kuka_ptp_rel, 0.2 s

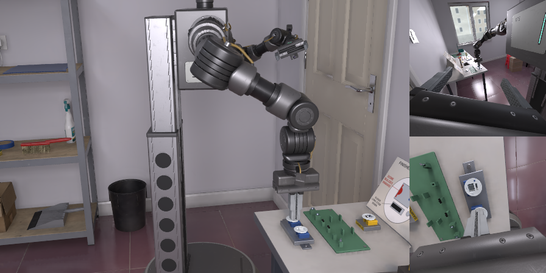R joints 29 87 -60 100 -60 -8 -2, 305 -610 43, 0 -1 -100, -98 -20 0, 3. L joints 30 56 -13 121 -54 46 -137, 394 203 379, -13 -99 -7, -92 15 -36, 110. Torso joints 776. Base. Camera 135 -1702 588, -6 96 -29, 100 5 -3

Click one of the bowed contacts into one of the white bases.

R: PTP_REL {A1 0.11, A2 0.31, A3 0.14, A4 0.51, A5 -0.24, A6 0.00, A7 0.31}
R: GRIP(0.0)
L: PTP_REL {A1 -0.18, A2 0.12, A3 0.13, A4 0.01, A5 0.07, A6 0.14, A7 -0.06}
